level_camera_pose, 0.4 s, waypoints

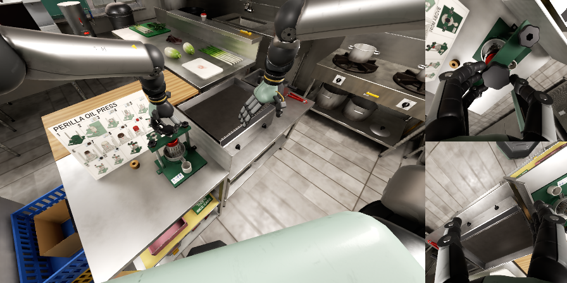R 184 394 440, 0 100 0, -97 0 -24, 126, tips 0 -75 145, 23 74 147, 0 74 147, -23 74 147. L -193 480 458, -1 100 -1, 98 0 -21, 50, tips 0 34 145, 23 -27 146, 0 -34 147, -23 -21 145. Base. Camera 726, 0 78 63, 100 0 0
R546599360500600500403500476126t500500500i500500500m500500500r500500500 L452620364499600499598500479050t500500500i500500500m500500500r500500500 B500500500

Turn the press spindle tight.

L452620365500600499597500478070t500511499i500487500m500492499r500474500
